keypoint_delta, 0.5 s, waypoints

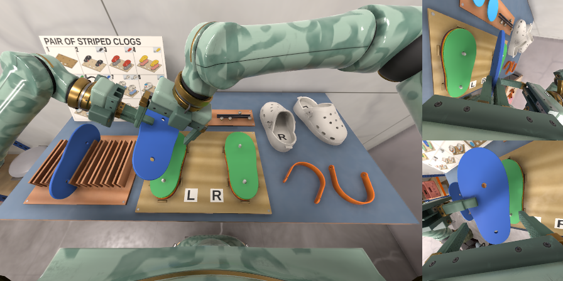R -112 267 214, -58 82 -1, 82 58 0, 110. L -169 281 257, 78 62 0, 62 -78 0, 6. Base. Head 0 55. Camera 457, 0 82 57, 100 0 0

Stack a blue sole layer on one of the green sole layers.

R499499500501503499503501500 L507509501510483500508492500 B500500500 E501500
